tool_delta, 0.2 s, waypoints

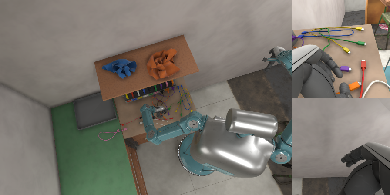R 597 999 543, 0 100 0, 39 0 92, 96, tips 15 -12 123, 21 106 124, 4 106 125. L 3 1627 398, 31 86 -40, -71 -7 -70, 5, tips 18 -32 107, 18 -61 108, 6 -43 74. Base. Camera 1653, -9 94 33, 100 9 0

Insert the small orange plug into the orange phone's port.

R500500500 L501501522500500500500t500500500m500500500
